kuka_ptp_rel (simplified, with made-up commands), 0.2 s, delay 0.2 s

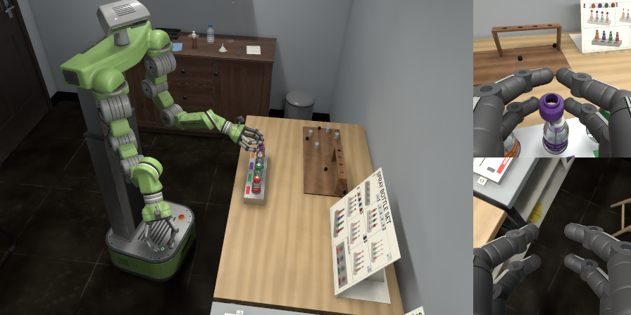R joints 44 7 65 62 38 -123 138, 487 -613 200, 36 -45 -82, -78 -63 1, 25, tips 18 -20 147, 18 20 147, -18 21 147, -18 -21 146. L joints -25 -25 59 85 -15 -60 133, 629 54 174, 96 0 -29, -1 -100 -1, 2, tips 18 11 143, 18 -7 142, -18 -20 146, -18 20 146. Torso joints 668. Base. Camera 950 -1288 1254, -23 73 -65, 95 32 2

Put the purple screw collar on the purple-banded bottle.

R: GRIP(24.9)
L: PTP_REL {A1 -0.08, A2 0.11, A3 0.01, A4 -0.10, A5 -0.05, A6 -0.07, A7 0.07}
L: GRIP(0.9)
